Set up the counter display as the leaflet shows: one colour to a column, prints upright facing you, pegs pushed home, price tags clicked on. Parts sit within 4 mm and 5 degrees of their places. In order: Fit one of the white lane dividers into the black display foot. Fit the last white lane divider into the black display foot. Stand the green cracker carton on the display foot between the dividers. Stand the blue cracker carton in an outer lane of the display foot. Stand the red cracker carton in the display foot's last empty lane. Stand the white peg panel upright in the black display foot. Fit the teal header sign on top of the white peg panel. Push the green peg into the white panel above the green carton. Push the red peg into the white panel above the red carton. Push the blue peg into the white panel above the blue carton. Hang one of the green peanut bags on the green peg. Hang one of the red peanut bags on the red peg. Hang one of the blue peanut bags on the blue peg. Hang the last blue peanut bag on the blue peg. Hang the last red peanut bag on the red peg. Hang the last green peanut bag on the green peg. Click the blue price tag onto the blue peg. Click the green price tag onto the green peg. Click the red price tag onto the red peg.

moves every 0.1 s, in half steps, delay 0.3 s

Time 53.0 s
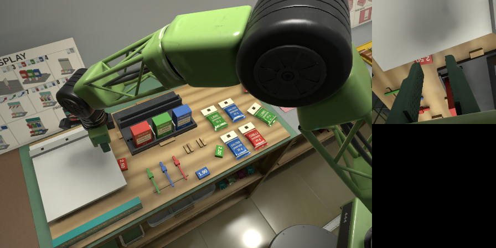C555 R446675336500600500455500589032e539549311

hold
hold
hold
R500500500
hold
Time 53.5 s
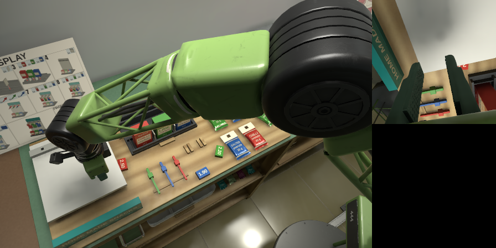C555 R447675325500600500450500587032e541549305

hold
R490500510
R478502524
R459504544
R442504561
R432506572
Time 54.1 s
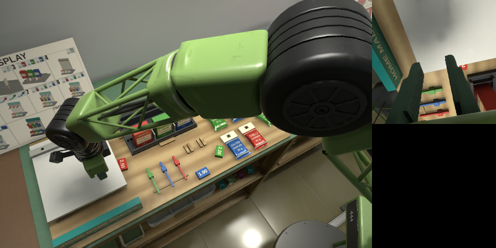C555 R445675327500600500450500587032e540551306

R428506574
R427504577
R427508577
R430506572
R435506567
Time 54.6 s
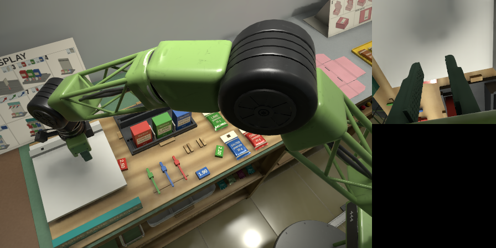C555 R426676346500600500450501587032e529569318

R453504551
R469504532
R486498515
hold
hold
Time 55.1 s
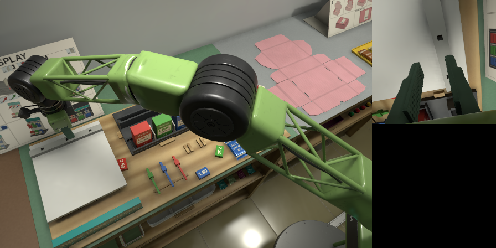C555 R412677361500600500450501587032e519590327

hold
hold
R493516495
R484532493
R482548491
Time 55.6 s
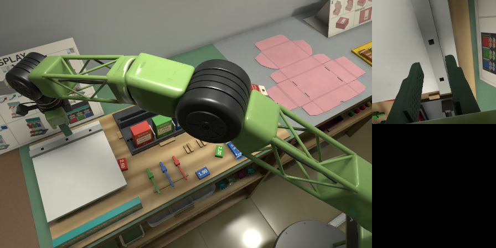C555 R411677362500600500450500587032e519591327

R484550491
R486546492
R491542494
R493528495
R495516497
